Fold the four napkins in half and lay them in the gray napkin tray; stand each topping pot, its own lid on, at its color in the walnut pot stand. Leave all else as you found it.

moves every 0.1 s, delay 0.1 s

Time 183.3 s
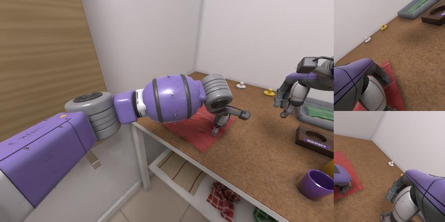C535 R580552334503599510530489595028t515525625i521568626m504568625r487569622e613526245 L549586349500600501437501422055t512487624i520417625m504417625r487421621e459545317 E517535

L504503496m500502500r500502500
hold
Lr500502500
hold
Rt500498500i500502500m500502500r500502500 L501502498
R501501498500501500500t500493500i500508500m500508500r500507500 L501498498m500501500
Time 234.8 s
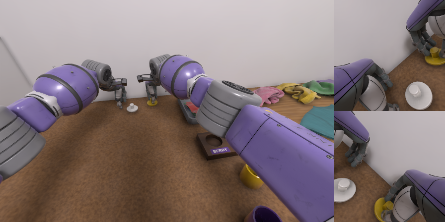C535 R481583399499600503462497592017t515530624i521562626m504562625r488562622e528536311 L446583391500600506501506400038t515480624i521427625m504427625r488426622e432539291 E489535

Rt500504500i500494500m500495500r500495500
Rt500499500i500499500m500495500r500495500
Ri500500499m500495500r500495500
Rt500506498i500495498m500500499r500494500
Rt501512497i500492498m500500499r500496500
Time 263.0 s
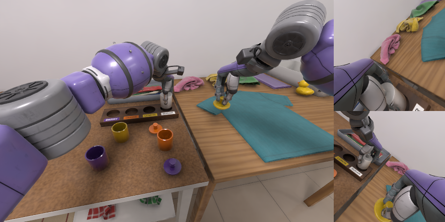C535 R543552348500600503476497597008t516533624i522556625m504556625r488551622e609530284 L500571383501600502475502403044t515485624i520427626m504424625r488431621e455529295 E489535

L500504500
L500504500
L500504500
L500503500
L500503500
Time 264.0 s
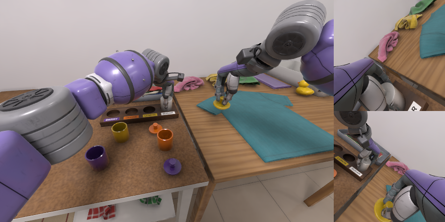C535 R543552348500600503476497597008t516533624i522556625m504556625r488551622e609530284 L501576383501600502475502403044t515485624i520427626m504424625r488431621e455532295 E489535

L500502500
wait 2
L500500500t500489499i500506499m500505499
Lt500496500i500502500m500502500
Lt500501500i500499500m500499500r500499500
Lt500501500i500499500m500498500r500498500
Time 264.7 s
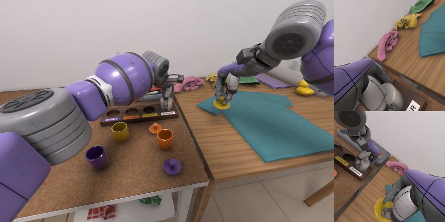C535 R543552348500600503476497597008t516533624i522556625m504556625r488551622e609530284 L501577383501600502475502403046t515486625i521427626m504424626r488431621e455533295 E489535

Lt500501500i500498500m500498500r500497500
Lt500502500i500497500m500497500r500497500
Rt501511497m500498500 Lt500505500i500493500m500495500r500493500
Lt500509500i500487500m500490500r500485500
Lt500506500r500485500
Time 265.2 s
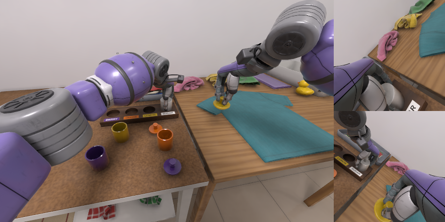C535 R543552348500600503476497597008t516533624i522556625m504556626r488551622e609530284 L501577383501600502475502403056t515491625i521421626m504419626r488424621e455533295 E489535

hold
hold
hold
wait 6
L500498500
L500492500
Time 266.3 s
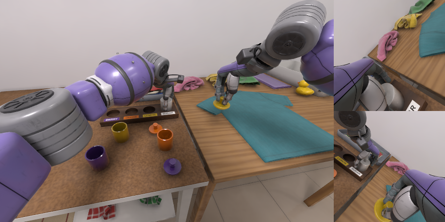C535 R543552348500600503476497597008t515533624i522556625m504556626r488551622e609530284 L501577383501600502475502403068t514495625i521412626m504412626r487412621e455533295 E489535

L500486500
L500480500
L500477499
L500476497
L500478494
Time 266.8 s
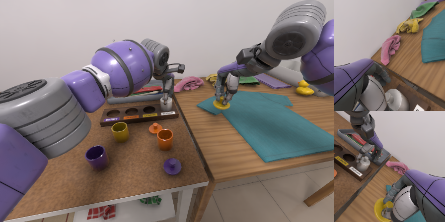C535 R543552348500600503476497597008t515533624i522556625m504556626r488551622e609530284 L501568383501600502475502403068t514495625i521412626m504412626r487412621e455529295 E489535

L499482491e488485500
L499487490e485485498
Rt503511497i498491497m500497498 L499492493e490491499
Le498495500
hold
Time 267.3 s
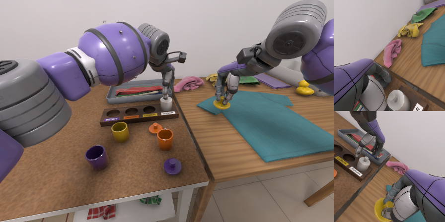C535 R543552348500600503476497597008t516533624i521557626m504556625r488551622e609530284 L500561379501600502475502403068t515495625i521412626m504412626r487412621e450522294 E489535

hold
hold
hold
Rt500511497 L499499495500501500500t500495500i500504500m500506500r500506500
L499498488500503500500t500489500i500510500m500511500r500512500
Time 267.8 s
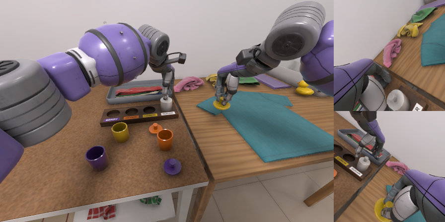C535 R543553348500600503476497597008t517533625i521557626m504556625r488551622e609530284 L500561379501600502475502403068t515495625i521412626m504412626r487412621e450522294 E489535

L497497482500505500500t500489500i500510500m500512500r500512500
L497497475500507500500t500489500i500510500m500505500r500505500
L496497468500509500500t500497500m500505500r500504500
L496498464500510500500t500497500
L497498463499511500500t501500500i500502500m500501500
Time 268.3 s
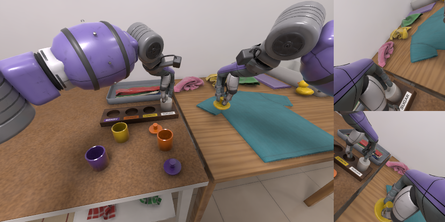C535 R543553348500600503476497597008t516533625i521557626m504556625r488551622e609530284 L499560366501600503463503407042t515482625i521426626m504425626r488425621e436522292 E489535

L498499463499511500500t501494499i500504499m500502499
L500500464499511500500t500499500i500501500m500501500e476499491
L501500463499511500500t500499500i500499500
L502500464499511500500
L503501464500511499500
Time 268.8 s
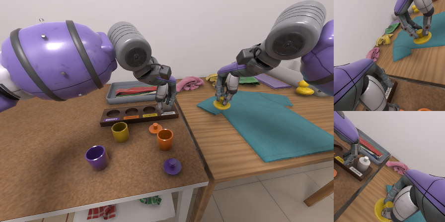C535 R543552348500600503476497597008t516533625i521557626m504556625r488551622e609530284 L499559346501600503445503416038t515480624i521427626m504427626r488426621e422522287 E489535

L504504464499511500500
L504505464499511500500
L505506464499512500500e487503493
L505508466500512500500e490502494
L505511467500512500500
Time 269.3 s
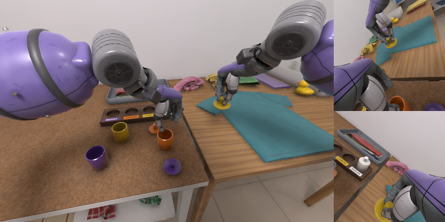C535 R543552348500600503476497597008t516533625i521557626m504556625r488551622e609530284 L501561327502600502429503430038t515480624i521427626m504427626r488426621e413524283 E489535

L505514470499511500500
L505518475499508500500
L505521481499504500500
Rt500510497i500490496m500498499 L503523486499502500500
L501521491
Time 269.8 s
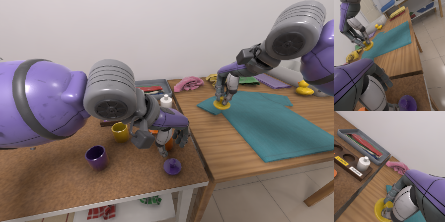C535 R543552348500600503476497597008t516533625i521557626m504556625r488551622e609530284 L504570314502600502420503440038t515480624i521427626m504427626r488426621e410530281 E489535

L501513496
L501505499
hold
hold
L500501500
L500503500
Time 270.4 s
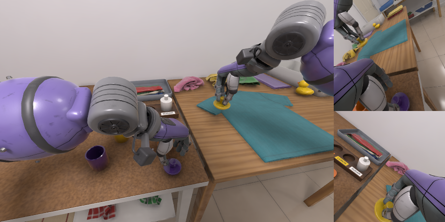C535 R543552348500600503476497597008t514533624i522556625m504556625r488551622e609530284 L504575312502600501420502441038t515480624i521427626m504427626r488426621e410533281 E489535

L500505500
L500507500
L500508499e500501500
L500508499
L500507500
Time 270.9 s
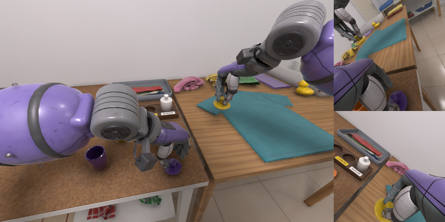C535 R543552348500600503476497597008t514533624i522556625m504556625r488551622e609530284 L504578312502600501420502441038t515480624i521427626m504427626r488426621e410534281 E489535

L501508500
Rt502511497 L501508500
L501507500
L500506500
L500504500
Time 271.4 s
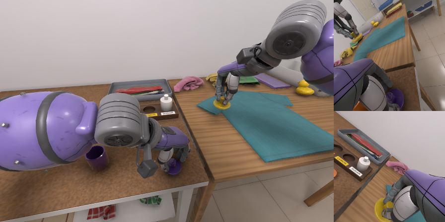C535 R543552348500600503476497597008t515533624i522556625m504556625r488551622e609530284 L504582312502600501419502441038t515480624i521427626m504427626r488426621e410536281 E489535

hold
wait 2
Lt500495500i500506500m500506500r500505500
hold
Lt500495500i500506500m500506500r500505500
Lt500496500i500506500m500506500r500505500
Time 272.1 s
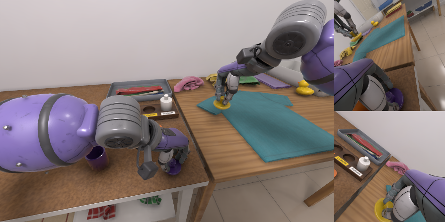C535 R543552348500600503476497597008t515533624i522556625m504556625r488551622e609530284 L504583312502600501420502441030t515476624i521431626m504432626r488430621e410537281 E489535

Lt500496500i500506500m500506500r500505500
Lt500496500i500506500m500506500r500505500
Rt503511497 Lt500495500i500506500m500506500r500505500
Lt500495500i500506500m500506500r500505500
Lt500495500i500506500m500506500r500505500
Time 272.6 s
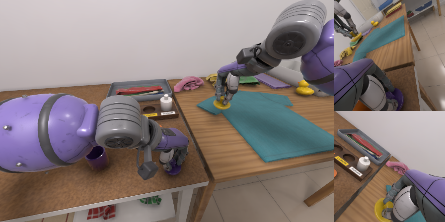C535 R543552348500600503476497597008t515533624i522556625m504556625r488551622e609530284 L504583312502600501420502441015t515470625i521440626m504440626r488437621e410537281 E489535

Lt499500500i500506500m500501500r500505500
Lt499498500m500502499r500506500
Lt500493498i500503498m500504498r500509500
Lt501488497i500504498m500505498
Lt501489497i500503498r500504500
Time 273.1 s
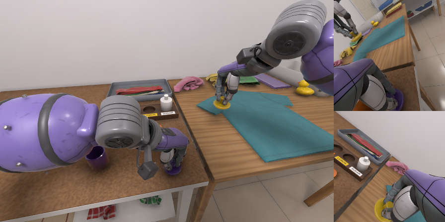C535 R543552348500600503476497597008t515533625i522556625m504556625r488551622e609530284 L504583312502600501420502441009t515469625i521446626m504443626r487446622e410537281 E489535

hold
Lt500492498
hold
hold
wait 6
L500495500
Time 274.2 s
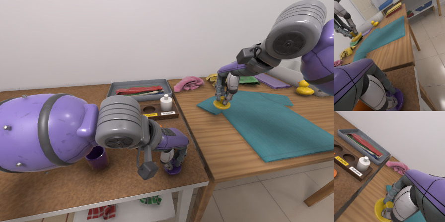C535 R543552348500600503476497597008t515533625i522556625m504556625r488551622e609530284 L504583312502600501420502441007t516467625i521446625m503443626r487450622e410537281 E489535

L500490500
L500484499
L499480499
L497477500
L495476500500499500500
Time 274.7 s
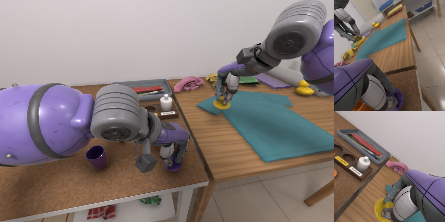C535 R543552348500600503476497597008t515533625i522556625m504556625r488551622e609530284 L504577311502600501419503441007t516467625i521446625m503443626r487450622e410534281 E489535

L488476500500498500500t499491497m501506497e490484493
L480477500500497500500t500490497i499504499e485483488
L474481500500496500500t500489496i499505498m501507497
L471486500500496500500
L470490501500496500500i500505498
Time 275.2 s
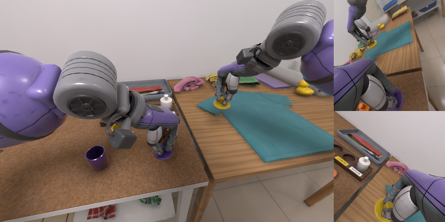C535 R543552348500600503476497597008t515533625i522556625m504556625r488551622e609530284 L496565312502600502422503437007t516466624i521446625m504443626r487450622e404527277 E489535

L470493501500496500500
L469496502500496500500
L469497502500496500500
L467497503500495501500
L467497503500495501500
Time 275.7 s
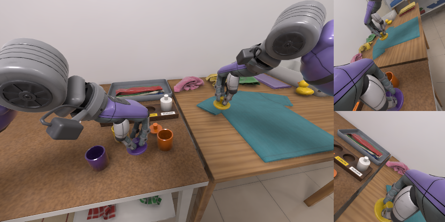C535 R543552348500600503476497597008t515533625i522556625m504556625r488551622e609530284 L480562312503600502427503432007t516466624i521446625m504443626r487450622e393527265 E489535

L467498503499496500500e485498477
L467499503499496500500
L468500503500495500500
L468501503500495500500
L470503503500497501500
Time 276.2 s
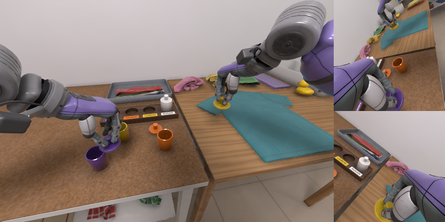C535 R543552348500600503476497597008t515533625i522556625m504556625r488551622e609530284 L462561314502600502433503426007t516466624i521446625m504443626r487450622e385527253 E489535

L475505503500497501500
L483506503
L489507502500498500500
L496509500
L499510500
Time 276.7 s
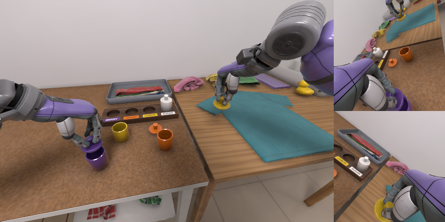C535 R543552348500600503476497597008t515533625i522556625m504556625r488551622e609530284 L451563315502600502437503422007t516466624i521446625m504443626r487450622e381530246 E489535

hold
L500502500
hold
Lt499490497m501508496
hold
L500502500
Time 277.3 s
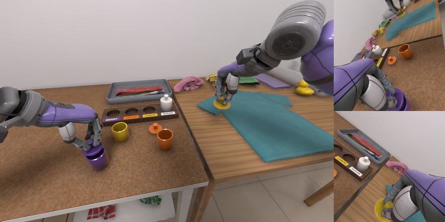C535 R543552348500600503476497597008t515533625i522556625m504556625r488551622e609530284 L450566315502600502437503422007t516466624i521446625m504443626r487450622e381531245 E489535

L500504500
L500505500
L500505500
L500505500
L500505500
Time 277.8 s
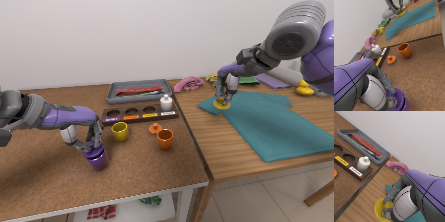C535 R543552348500600503476497597008t515533625i522556625m504556625r488551622e609530284 L450568315502600502437502422007t516466624i521446625m504443626r487450622e381531245 E489535

L500505500
L500505500
L500505500
L500505500
hold
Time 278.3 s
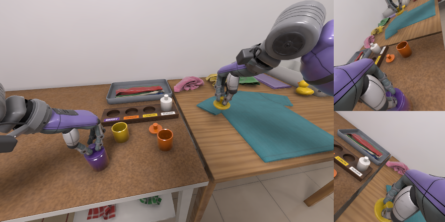C535 R543552348500600503476497597008t515533625i522556625m504556625r488551622e609530284 L450571315502600502437502422007t516466624i521446625m504443626r487450622e381533245 E489535

hold
L500500500t499492498i500502499m500505498
Lt500497499i500501499m500502499
L500499500t500501500i500499500m500499500r500499500
Lt500501500i500499500m500499500r500498500
Lt500502500i500498500m500498500r500497500
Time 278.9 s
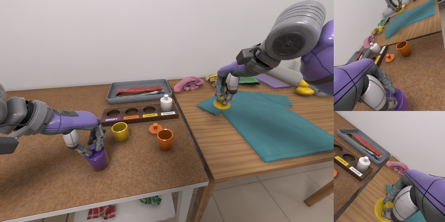C535 R543552348500600503476497597008t515533625i522556625m504556625r488551622e609530284 L450571315502600502437502422009t516468624i521446625m504442626r487450622e381533245 E489535

Lt500502500i500497500m500498500r500497500
L500500500t500505500i500492501m500493500r500493500
Lt499510500i500486501m500488500r500483500
Lt499514500i500482500m500486499r500479500
Lt499517500i500481500m500485500r500479500
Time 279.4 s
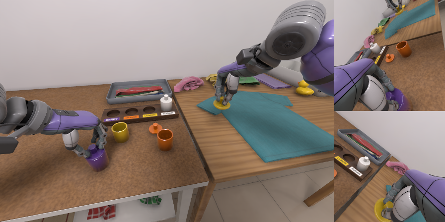C535 R543552348500600503476497597008t515533625i522556625m504556625r488551622e609530284 L450571315502600502437503422028t516476624i521434626m504432626r487436622e381533245 E489535

Lt500518500i500482500m500483500r500480500
Lt500513500i500486500m500485500r500485500
Lt500506500
Lr500496500
hold
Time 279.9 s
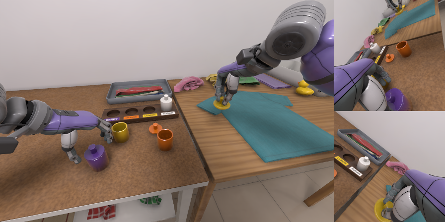C535 R543552348500600503476497597008t515533625i522556625m504556625r488551622e609530284 L450571315502600502437502422070t515496625i521411625m504411625r487411622e381533245 E489535

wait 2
L501502500
L501503500
L502506499
L502508499
L501509500
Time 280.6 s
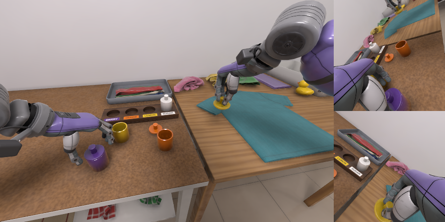C535 R543552348500600503476497597008t515533625i522556625m504556625r488551622e609530284 L451573315502600502437503422070t515496625i521411625m504411625r487410622e381533245 E489535

L500510500
L500511500e501500501
L500511500
L500508500
L500506499
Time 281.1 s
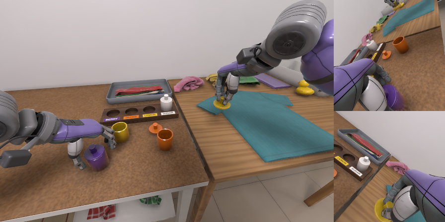C535 R543552348500600503476497597008t515533625i522556625m504556625r488551622e609530284 L451578315502600502437502422070t515496625i521411625m504411625r487410622e381534245 E489535

L500504500
hold
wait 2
Lt500496500i500505500m500505500r500504500
hold
Lt500496500i500505500m500505500r500504500
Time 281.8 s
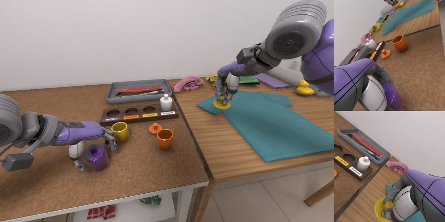C535 R543552348500600503476497597008t515533625i522556625m504556625r488551622e609530284 L451579315502600502437502422068t515495625i521412625m504412625r487411622e381535244 E489535

Lt500496500i500505500m500505500r500505500
Lt500496500i500505500m500505500r500505500
Lt500496500i500505500m500505500r500505500
Lt500496500i500505500m500505500r500505500
Lt500496500i500505500m500505500r500505500
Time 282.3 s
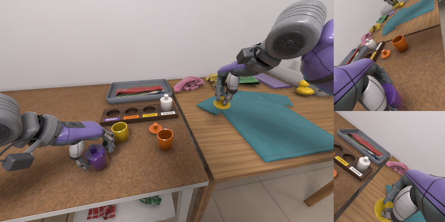C535 R543552348500600503476497597008t515533625i522556625m504556625r488551622e609530284 L451579315502600502437502422054t515489625i521420625m504420625r487419622e381535244 E489535

Lt500501500i500505500m500505500r500505500
Li500505500m500505500r500506500
Li500505500m500500499r500506500
Li500505500m500499500r500506500
Li500506500r500506500
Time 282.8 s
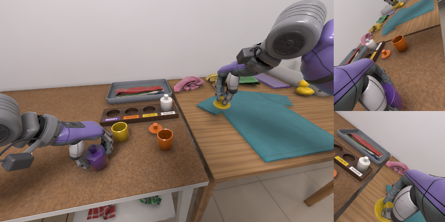C535 R543552348500600503476497597008t515533625i522556625m504556625r488551622e609530284 L451579315502600502437503422047t515489625i521428626m504426625r487428622e381535244 E489535

Lt500494500i500502500m500502500r500503500
Lt501488499i500504499m500504499
Lt501482498i499506498m500505499
Lt501484498i499508498
Lt501483498i499511498m500506499r500503500
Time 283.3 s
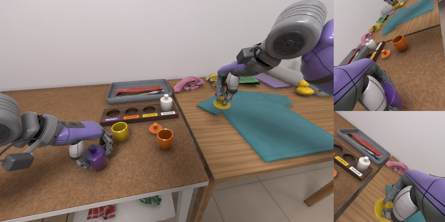C535 R543552348500600503476497597008t515533625i522556625m504556625r488551622e609530284 L451579315502600502437502422044t515487624i521430626m504426625r487432622e381535244 E489535

Lm500507499
Lr500503499
Lt500486498i500509498m500505499r500503499
Lt500488499i500508498m500504499
Lr500501500
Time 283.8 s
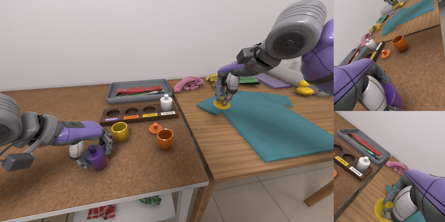C535 R543552348500600503476497597008t515533625i522556625m504556625r488551622e609530284 L451579315502600502437503422044t516487625i521430626m504427625r487434622e381535244 E489535

Li500507498
hold
hold
L499494500
L499487500
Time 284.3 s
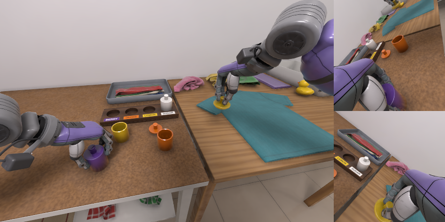C535 R543552348500600503476497597008t515533625i522556625m504556625r488551622e609530284 L451579315502600502437502422044t515488625i521431625m504428625r487434622e381535244 E489535

Rt502512496i499492497 L499481500t499486498r501502499
L500478501499499500500
L499476503499498500500t499485498i499508498
L498476507500496501500t500484498
L496478513500494501500t500482498i499509498m501505499
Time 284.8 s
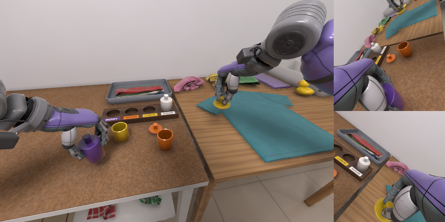C535 R543552348500600503476497597008t516534624i522557626m504556625r488551622e609530284 L450569316502600501439502421044t515488624i521431625m504427625r488434622e381532245 E489535

L496480519500493500500
L495484523500492500500
L495490525500491500500e507493514
L495494527501491500500e508495515
L494496529501491500500e509496516
